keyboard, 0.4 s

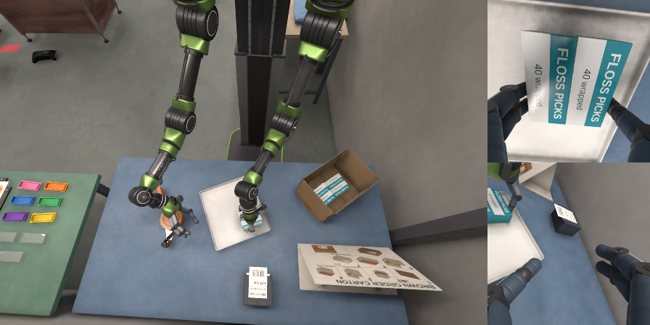R -246 943 145, 68 36 -64, -26 -70 -67, 68, tips 0 -44 146, 12 42 147, -12 42 147. L -15 1097 200, -12 99 -4, 34 0 -94, 85, tips 0 51 146, 12 -51 147, -12 -52 147. Base. Camera 1910, -2 91 42, 100 3 0

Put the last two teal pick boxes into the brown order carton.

L> r14 x15
